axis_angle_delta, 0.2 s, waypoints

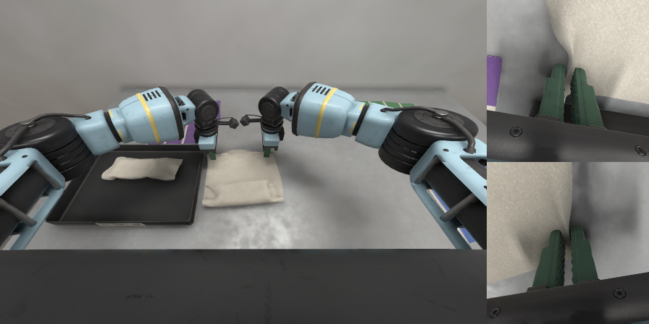R 574 -87 813, -4 0 -100, 100 -2 -4, 9. L 561 110 813, -4 0 -100, -100 -2 4, 8. Base. Head 0 55. Camera 180 0 1311, 57 0 -82, 0 -100 0

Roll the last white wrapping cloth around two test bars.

right position: -0.2 -0.1 -0.4; gripper: 0.6
left position: -0.2 0.1 -0.4; rotation: 0.27 0.89 0.38 0.2; gripper: 0.5
base: 0.0 0.0 0.0
head: 0.1 0.0
